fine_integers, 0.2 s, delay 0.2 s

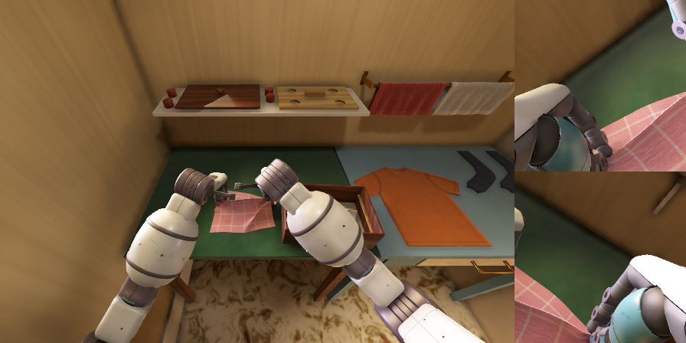R 639 -40 93, 2 0 -100, 99 -10 2, 0, tips 20 49 153, 31 62 154, 6 61 155. L 655 140 47, 2 1 -100, -100 7 -2, 0, tips 20 -55 151, 31 -68 155, 6 -66 154. Base. Head 0 46. Camera 188 0 682, 70 0 -72, 0 -100 0
63941,-4031,9256,23179,20975,194,0,1994,4943,15343,3125,6165,15411,562,6077,15488,65545,14021,4664,-21228,22861,-197,0,1972,-5503,15086,3138,-6764,15485,556,-6631,15370,0,0,0,-16,7980

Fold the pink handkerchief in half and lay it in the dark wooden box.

63794,-4017,10239,23048,21126,194,0,2399,7660,14237,2885,4609,14687,666,5147,15004,65235,14160,7309,-21235,22858,-193,0,2439,-7213,14322,2933,-5146,14770,682,-5908,15048,2,-3,1,-18,7981
